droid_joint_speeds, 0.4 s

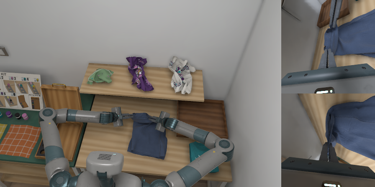R joints 90 55 -103 115 -121 29 -7, 677 -160 133, 55 57 -61, -83 28 -49, 6. L joints 93 33 -107 112 41 -37 20, 686 -15 133, 55 -57 -62, -82 -23 -52, 3. Torso joints 641. Base. Camera -360 -208 1637, 64 7 -76, 10 -99 -1

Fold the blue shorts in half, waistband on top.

[0.24, 0.07, -0.08, 0.19, 0.28, 0.15, -0.31, 0.97, 0.24, 0.02, -0.08, 0.19, 0.22, -0.05, -0.16, 0.99, 0.000, 0.000, 0.000, 0.000]
